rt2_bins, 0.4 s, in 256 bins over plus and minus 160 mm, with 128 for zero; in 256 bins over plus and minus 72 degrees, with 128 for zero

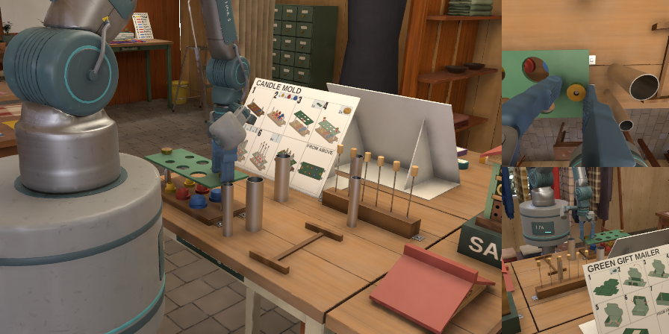R 369 261 114, -1 -1 -100, 11 -99 0, 40. Base. Camera 60 -791 522, 31 89 -33, 95 -32 3

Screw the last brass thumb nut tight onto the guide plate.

0 128 128 128 128 128 128 255 128 128 128
